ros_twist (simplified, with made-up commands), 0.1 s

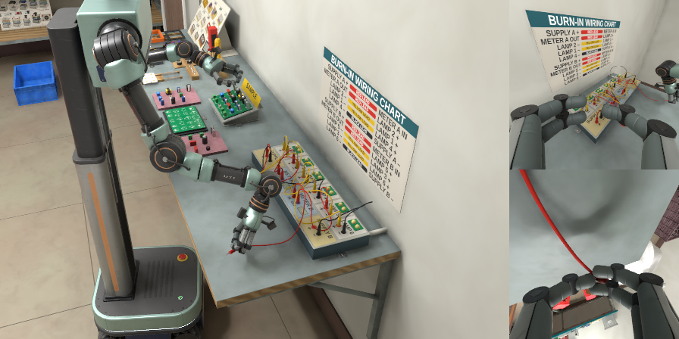R 376 -449 48, -49 -33 -81, 18 -94 27, 0, tips 0 -7 129, 12 6 130, -12 0 128. L 420 145 324, 78 -54 -33, -57 -82 0, 18, tips 0 18 129, 12 -17 130, -12 -17 130. Base. Camera 349 -1610 1197, 6 81 -59, 100 -8 0

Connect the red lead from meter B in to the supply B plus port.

right_twist: {linear: {x: 0.044, y: -0.005, z: 0.126}, angular: {x: 0.00, y: 0.00, z: 0.00}}
right_gripper: {position: 0.000}
right_thumb: {thumb_x: 0.000, thumb_y: 0.000, thumb_z: 0.000}
right_index: {index_x: 0.000, index_y: 0.000, index_z: 0.000}
right_middle: {middle_x: 0.000, middle_y: 0.000, middle_z: 0.000}
left_twist: {linear: {x: 0.000, y: 0.000, z: 0.000}, angular: {x: 0.00, y: 0.00, z: 0.00}}
left_gripper: {position: 0.018}
left_thumb: {thumb_x: 0.000, thumb_y: 0.000, thumb_z: 0.000}
left_index: {index_x: 0.000, index_y: 0.000, index_z: 0.000}
left_middle: {middle_x: 0.000, middle_y: 0.000, middle_z: 0.000}
cmd_vel: {linear: {x: 0.000, y: 0.000}, angular: {z: 0.00}}
